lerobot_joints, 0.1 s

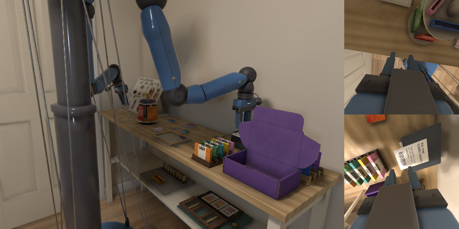R joints 39 10 100 3 -109 -103, 411 -470 973, 6 2 -100, 90 -43 4, 36. L joints 24 -7 119 11 -97 -38, 418 318 972, 29 -8 -95, -30 -96 -1, 36. Torso joints 806. Base. Camera -573 -799 1253, 78 58 -23, 60 -80 2
{"right_j1.pos": 39.2, "right_j2.pos": 10.0, "right_j3.pos": 100.5, "right_j4.pos": 3.2, "right_j5.pos": -108.5, "right_j6.pos": -102.7, "right_grip.pos": 38, "left_j1.pos": 23.8, "left_j2.pos": -7.4, "left_j3.pos": 118.5, "left_j4.pos": 11.2, "left_j5.pos": -97.5, "left_j6.pos": -38.3, "left_grip.pos": 38, "t1.pos": 806.2, "forward.pos": 0.0, "left.pos": 0.0, "turn_left.pos": 0.0}

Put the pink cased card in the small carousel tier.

{"right_j1.pos": 45.2, "right_j2.pos": 13.9, "right_j3.pos": 94.6, "right_j4.pos": 0.9, "right_j5.pos": -106.8, "right_j6.pos": -111.5, "right_grip.pos": 38, "left_j1.pos": 23.8, "left_j2.pos": -7.4, "left_j3.pos": 118.5, "left_j4.pos": 11.1, "left_j5.pos": -97.5, "left_j6.pos": -38.3, "left_grip.pos": 38, "t1.pos": 806.2, "forward.pos": 0.1, "left.pos": 0.2, "turn_left.pos": 0.0}
